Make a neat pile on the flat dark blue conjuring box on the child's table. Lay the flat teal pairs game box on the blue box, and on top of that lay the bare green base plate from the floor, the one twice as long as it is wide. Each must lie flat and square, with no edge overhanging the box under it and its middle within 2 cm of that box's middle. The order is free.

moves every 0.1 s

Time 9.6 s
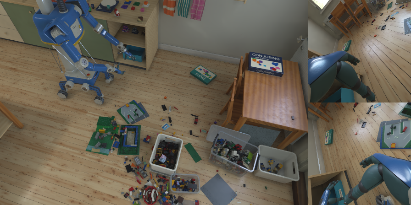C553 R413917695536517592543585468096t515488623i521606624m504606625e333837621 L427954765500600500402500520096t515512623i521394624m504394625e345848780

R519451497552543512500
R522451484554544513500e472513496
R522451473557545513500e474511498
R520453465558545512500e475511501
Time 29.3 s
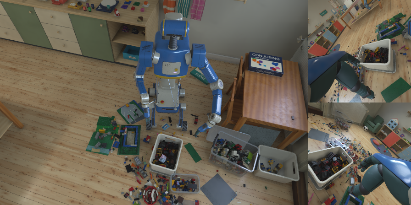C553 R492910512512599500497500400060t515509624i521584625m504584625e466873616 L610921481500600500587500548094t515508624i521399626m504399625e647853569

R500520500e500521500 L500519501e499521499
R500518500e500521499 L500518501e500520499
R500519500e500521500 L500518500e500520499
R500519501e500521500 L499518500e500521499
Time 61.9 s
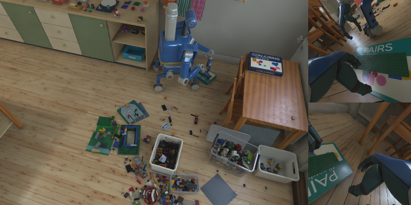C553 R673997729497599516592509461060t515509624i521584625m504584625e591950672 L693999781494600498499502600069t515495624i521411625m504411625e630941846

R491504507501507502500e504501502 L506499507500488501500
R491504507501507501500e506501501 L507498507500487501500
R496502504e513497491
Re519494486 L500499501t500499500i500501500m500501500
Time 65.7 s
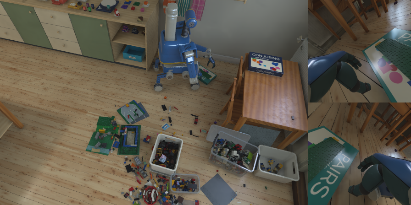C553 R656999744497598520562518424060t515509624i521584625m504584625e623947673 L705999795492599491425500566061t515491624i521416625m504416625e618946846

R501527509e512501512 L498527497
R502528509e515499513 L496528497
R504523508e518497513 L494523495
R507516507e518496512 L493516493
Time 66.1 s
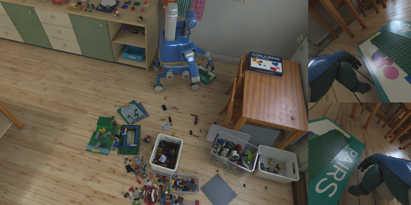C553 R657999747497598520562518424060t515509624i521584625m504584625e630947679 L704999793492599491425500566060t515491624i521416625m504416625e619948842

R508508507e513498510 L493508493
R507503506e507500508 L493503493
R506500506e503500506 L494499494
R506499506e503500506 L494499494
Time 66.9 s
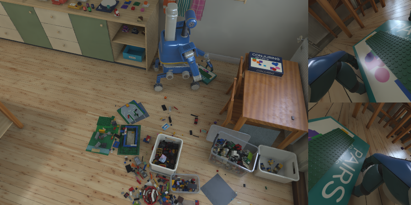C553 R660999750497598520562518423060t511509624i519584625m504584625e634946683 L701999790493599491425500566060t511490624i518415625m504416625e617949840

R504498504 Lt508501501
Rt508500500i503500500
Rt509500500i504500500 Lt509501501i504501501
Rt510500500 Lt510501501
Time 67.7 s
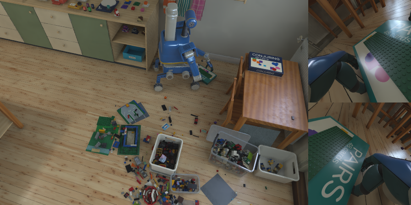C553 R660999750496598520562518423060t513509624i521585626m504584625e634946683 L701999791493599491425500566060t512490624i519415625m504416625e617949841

R506489504t511500500i504499500 L494491493t504494500m500502500
R508483504501498499500t506501500i502500500 L495486495500499500500t504497500i502503500
R511477502501496499500t503505500i500497500m500498500 L496480496500497500500t505499500m500499500
R514473500501494499500t502507500i500496500 L496476497499496501500t505500501i503503500
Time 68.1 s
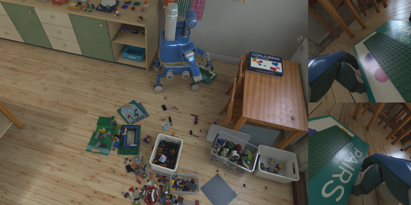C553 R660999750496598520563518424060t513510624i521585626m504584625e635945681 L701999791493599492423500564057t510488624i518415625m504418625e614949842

R518469498501492499500t503505500e518486488 L497473498499494501500t505501501i503502500
R521467497501490499500t504503500i502497500 L497471499500491500500m500499500
R523466496500489499500t505501500m500501500 L497469499500490500500
R523466496501488499500t505500500 L497468499499490500500t505501500
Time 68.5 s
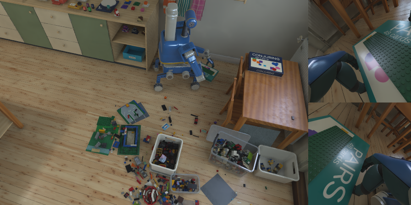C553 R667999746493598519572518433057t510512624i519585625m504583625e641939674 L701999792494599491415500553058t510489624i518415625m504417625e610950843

R523466497501488499500t506499500i502498500 L497468498499491500500
R523466497501488499500e520477486 L497468498500490501500
R524465497501488499500e521475486 L497468497500490501500i503501500
R524466498501488499500t506499501 L497468497499490500500
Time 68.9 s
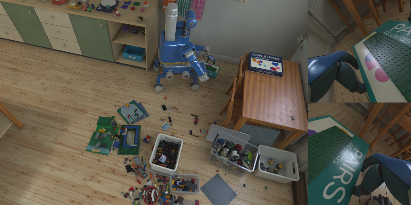C553 R675998743490598518582518446058t509511624i519585625m504584625e648930667 L701997794495599490408499539059t511489624i518415625m504416625e606951842

R523465498501488499500 L497468497499490500500m500499500
R523465499501488499500 L497468496500491500500
R523466499501488499500 L497468495500491500500
R523466499501488499500i503500500e514474491 L497468495499490500500
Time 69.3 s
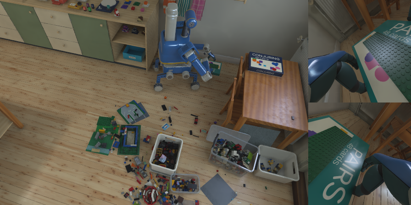C553 R683987740488598517589518458058t509511624i519584625m504584625e653920661 L701986795497599489403500526059t511489624i518414625m504416625e605952840

R523465500501488499500m500501500e514473492 L497467495499490500500
R522465501501488499500e513473493 L497467495500491500500
R522465501501489499500 L497467494500491500500
R521466501501489500500 L497467493499491500500
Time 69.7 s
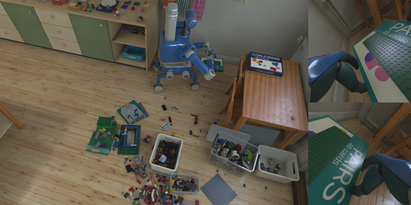C553 R693973738485598514595518474059t509511624i519585625m504584625e658909656 L700972795499599489400499507059t512489624i518414625m504416625e606953836

R522466502501488500500 L498467493499491500500
R521466502501488499500 L498468493500491500500
R519468503501489499500 L498470493500492499500
R517472503501491499500 L498473492500493499500
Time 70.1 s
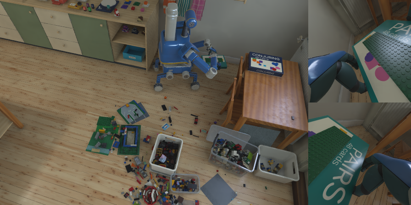C553 R702961737483598512598518490059t509511624i519585625m504584625e660900654 L700961794501599489400500492059t512489624i518414625m504416625e611953831

R512478504500493499500 L498479493499495500500e513498495
R508484504500495499500 L499485494499497500500e512497501
R504489505501497500500 L499491495e508497503
hold
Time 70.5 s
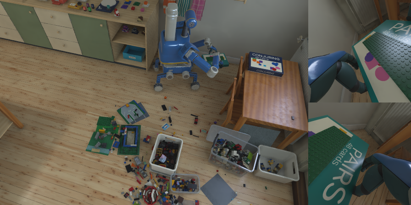C553 R706955736482598511598518496059t509511624i520585625m504584625e661896653 L700955794501599488401499485059t512489624i518414625m504416625e614952831

hold
hold
B499499497
B497496486
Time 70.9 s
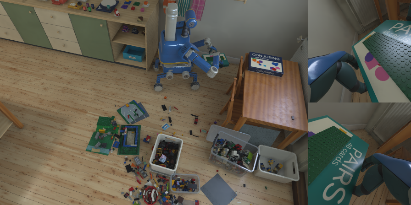C553 R706955736482598511598519496059t509511624i520585625m504584625e661896653 L700955793501599488401499485059t512489624i518414625m504416625e615952831

B493491470
R499496504501499499500 B490486454
B487482442
B485481436
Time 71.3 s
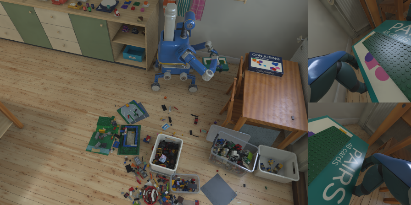C553 R698955715484598513597518484059t509511624i520585625m504584625e643896638 L699955772500599488400499497059t513489624i518414625m504416625e620952820

B485482437
R499496505 B487484444
B491488457
B495493474
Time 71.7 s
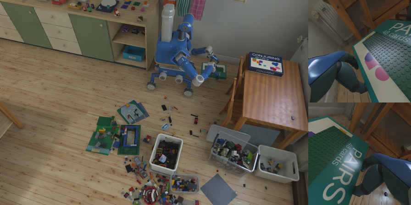C553 R684955688486598516593518468059t509511624i520585625m504584625e617896621 L695955745498599489401499514059t513489624i518414625m504416625e624952805

hold
hold
hold
hold
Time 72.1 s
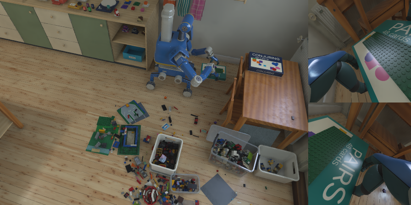C553 R683955686487598516592518467059t509511624i520585625m504584625e614896620 L694955742498599489401499516059t513489624i518414625m504416625e624952804

hold
hold
R500494505 L498494496
R500490505e502495502 L498490496e501494498
R500486505e502490502 L498487495e501489499
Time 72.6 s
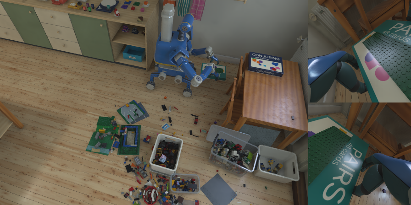C553 R683954686486598516592518467059t509511624i520585625m504584625e615895620 L694954742497599489401499516059t513489624i518414625m504416625e625951804

R500483505e502487502 L497484495e500486499
R500481505e502485502 L497482496e501484499
R500478505e502482502 L498478496e501481499
R501474505e502480502 L498475496e502478498
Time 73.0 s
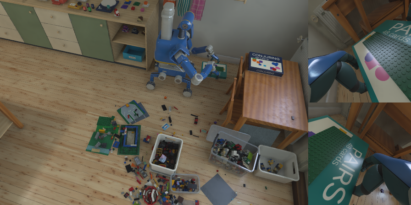C553 R682947686486598516592518467059t509511624i520585625m504584625e614888620 L694947742498599489401499516059t513489624i518414625m504416625e625945804

R501472505e503478502 L498473496e503478498
R500469505e503477501 L497470496e505478497
R500472505e502479501 L497473495e503479497
R500474505e502480502 L498475495e502479498
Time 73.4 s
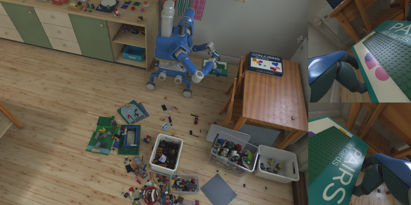C553 R683938686487598516593518467059t509511624i520585625m504584625e615878620 L694938742498599489401499516059t513489624i518414625m504416625e625935803

R500476505e502480502 L498476496e501478499
R500475505e502480502 L498476496e501478499
R500475505e502479502 L498475496e501478499
R500475505e503479502 L498475496e501478499
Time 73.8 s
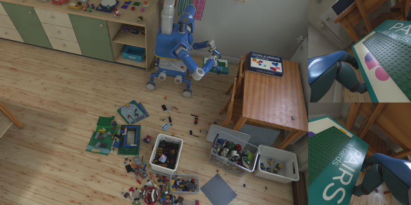C553 R683928686486598516592518467059t509511624i520585625m504584625e615869620 L694928742497599489401499516059t513489624i518414625m504416625e625926803

R500474505e503479502 L498475496e502478499
R500473505e503479502 L497474496e502478498
R500475505e502479502 L497475496e501479498
R500476505e502480502 L498476496e501479498
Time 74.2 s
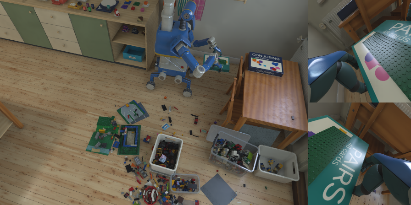C553 R683919686486598516593518467059t509511624i520585625m504584625e615860620 L694918742498599489401499516059t513489624i518414625m504416625e625917803

R500476505e502481502 L498477496e501479499
R500474505e503480502 L498475496e502478499
R500474505e503479502 L498475496e502478499
R500475505e503480502 L498476496e501479499
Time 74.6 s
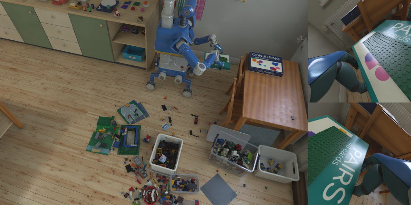C553 R683910686487598516592518467059t509511624i520585625m504584625e615851620 L694909742497599489401499516059t513489624i518414625m504416625e625908803

R500476505e502480502 L497477496e501479499
R500477505e502481502 L497477496e501479499
R500475505e503480502 L498475496e502479498
R500474505e503479502 L498475496e502479498
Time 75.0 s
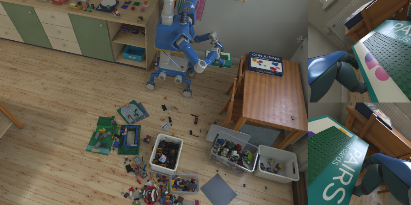C553 R683902686486598516592518467059t509511624i520585625m504584625e615842620 L694902742497599489401499516059t513489624i518414625m504416625e625899803

R500475505e503480502 L498475496e502479498
R500476505e502481502 L497476496e501479499
R500476505e502481502 L497477496e501479499
R500477505e502481502 L497478496e501479499
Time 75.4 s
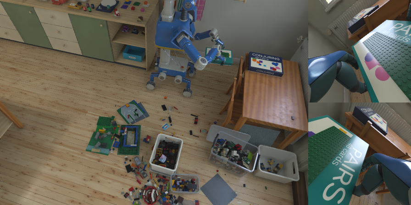C553 R683892686486598516593518467059t509511624i520585625m504584625e615834620 L694892742497599489401499516059t513489624i518414625m504416625e625891803

R500475505e503479502 L498476496e502479498
R500476505e503480502 L498476496e502479498
R500475505e502480502 L498475496e502479498
R500475505e502480502 L497475496e502478499
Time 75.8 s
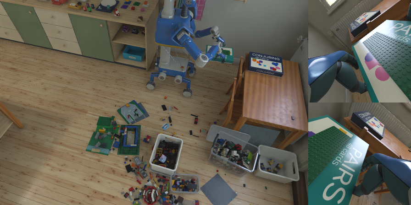C553 R683883686486598516593518467059t509511624i520585625m504584625e615825620 L694883742497599489401499516059t513489624i518414625m504416625e625882803

R500474505e502480502 L497475496e502478499
R500476505e502480502 L497477496e501479499
R500475505e503480502 L498476496e502479498
R500476505e503480502 L498477496e501479498
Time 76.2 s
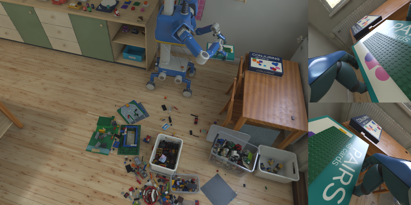C553 R683874686486598516593518467059t509511624i520585625m504584625e615816620 L694874742497599489401499516059t513489624i518414625m504416625e625873803

R499475505e503480502 L497475496e502479498
R499475506e502480502 L497476496e502479499
R500475505e503481502 L497476496e502479499
R500476505e503481502 L498477496e501479499
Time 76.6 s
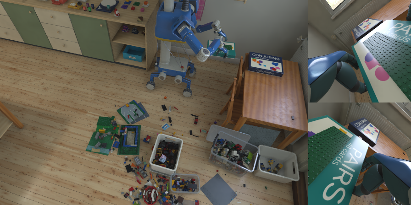C553 R683867686487598516593518467059t509511624i520585625m504584625e615807620 L694866742497599489401499516059t513489624i518414625m504416625e625864803

R500477505e502481502 L498477496e501479498
R500478506e502481502 L497478496e500479499
R500480506e502482502 L497480496e498479500
R499484505e502486502 L497485496e499484500
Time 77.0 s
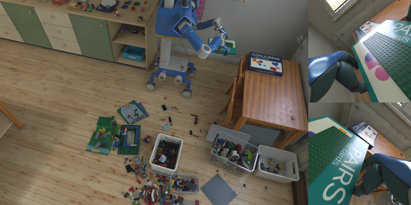C553 R683858686487598516593518467059t509511624i520585625m504584625e615799620 L694857742498599489401499516059t513489624i518414625m504416625e625855804

R499487505e502491502 L497488496e501489499
R500491505e503495502 L497492496e502494499
hold
hold
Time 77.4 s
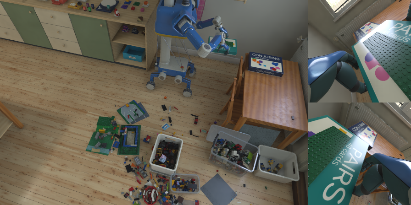C553 R683856686486598516593518467059t509511624i520585625m504584625e615796620 L694855742498599489401499516059t513489624i518414625m504416625e624852804

hold
B503500499
B510501499
B520501498
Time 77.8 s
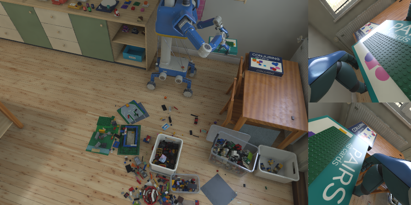C553 R684855685487598516593518467059t509511624i520585625m504584625e616796620 L695855742498599489401500516059t513489624i518414625m504416625e626852804

B531501497
R502497505 B540501497
B548501496
B556501495
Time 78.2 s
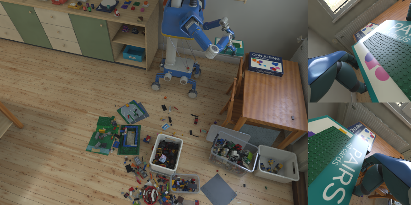C553 R702855679487598516592518465059t509511624i520585625m504584625e630796615 L714855736498599489401499517059t513489624i518414625m504416625e642852799

B561501495
B565502494
B567502494
B569502494
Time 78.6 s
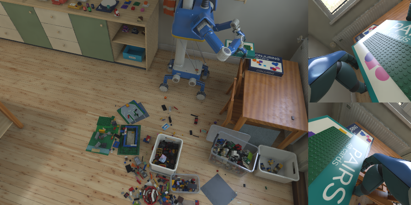C553 R729855671487598516591518464059t509511624i520585625m504584625e655796608 L742855727497599489402499519059t513489624i518414625m504416625e670852792

B569501494
B567501494
B562501495
L496495496 B557501495
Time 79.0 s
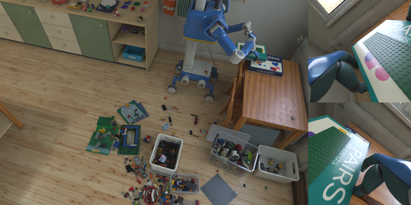C553 R755856661487598516591518462059t509511624i520585625m504584625e681796600 L769855717497599489402499520059t513489624i518414625m504416625e699852783

B549501496
B542501496
B534501497
B524501498
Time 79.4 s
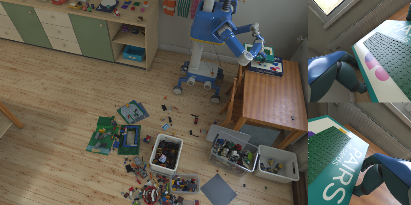C553 R771856655487598517590518461059t509511624i520585625m504584625e697796594 L786855711497599489402499521059t513489624i518414625m504416625e718852777

B513501499
hold
hold
hold
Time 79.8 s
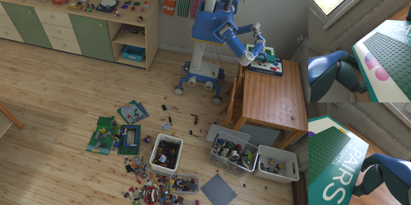C553 R772855655488598516590518461059t509511624i520585625m504584625e700796593 L787855710497599489402499522059t513489624i518414625m504416625e721852776

hold
hold
R502497504 L499497495
R503497504 L501497494
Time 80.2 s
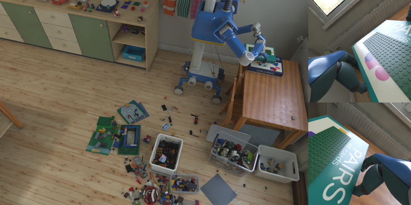C553 R773855654487598516590518461059t509511624i520585625m504584625e700796593 L787855710497599489402499522059t513489624i518414625m504416625e721852776

R506498503 L503499493
R509498501 L506500492
R512499500 L509500491
R515500499 L512501490
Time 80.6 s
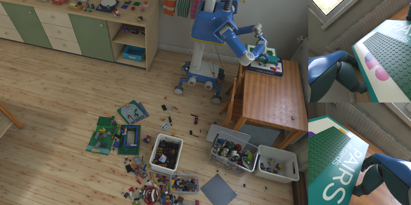C553 R777857652487598517590518461059t509511624i520585625m504584625e701796594 L792856708497599489402499522059t513489624i518414625m504416625e723852775

R517501498 L515502488
R519502496500500500500 L517502487500502500500
R521502496 L519502486e520492495
R522502496 L520503486e520491496
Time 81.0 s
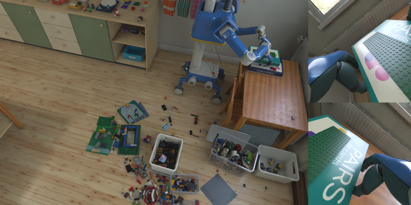C553 R785859648487598516590519461059t509511624i520585625m504584625e704797596 L800859704496599490402499522059t513489624i518414625m504416625e729849772

R522502496 L519504487499502500500e517492495
R520503497501500499500 L517504487e517491496
R517504497 L515504488e515492497
R515505499 L513505489499502499500
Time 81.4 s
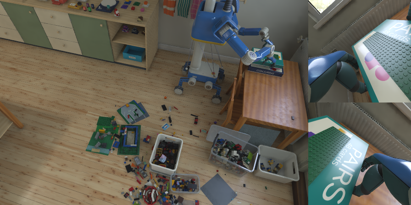C553 R793863645487598517590519460059t509511624i520585625m504584625e708798598 L808863701496599489403498522059t513489624i518414625m504416625e736846771

R513506500 L510506490
R510506501 L507506491
R507506503 L504506493
R504505504 L501506494
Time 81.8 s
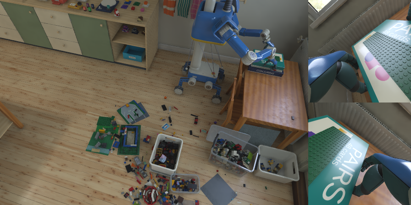C553 R796867643487598517590519460059t509511624i520585625m504584625e710800601 L812867699496599489403498523059t513489624i518414625m504416625e737845769

R502504505 L499505495499502500500
R501504505 L498504495
R501502506 L498502496
R500500506 L497501496
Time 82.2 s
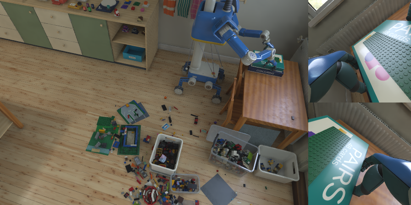C553 R797870643487598517590519460059t509511624i520585625m504584625e710802601 L812870699496599489403498523060t513489624i518414625m504416625e737846769

R500499506
L497500496
R501500506
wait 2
R500499504 L498500497
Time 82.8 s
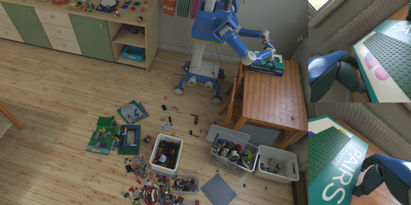C553 R797870643487598517590519460059t509510624i520584625m504584625e710802602 L812870699496599489403499523060t513489624i518414625m504416625e736846769

R499499502 L498500499
R498499499 L499500503
R497499496t505500500i501500500 L500499506
R496499492 L502499510
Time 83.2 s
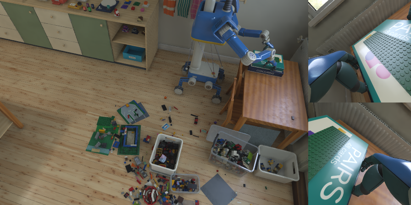C553 R796870642487598517590519461060t512510624i521584625m504584625e709802601 L812870700496599488403499524060t515490624i520414625m504416625e736846771

R496498488t502499500e495495494 L503498513t500501500
R496493487t501499500 L503493514
R496486488 L503487513
R496477491 L502477511
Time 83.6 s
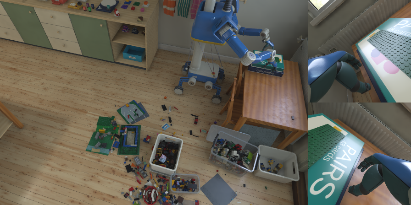C553 R795868637487598517590519461060t515509624i521584625m504584625e706799598 L814868705496599488403498524060t515490624i521416625m504416625e737846774

R495469493 L500469509
R492463496 L495463508
R486461500500500501500 L489460509
R477463505 L479463511
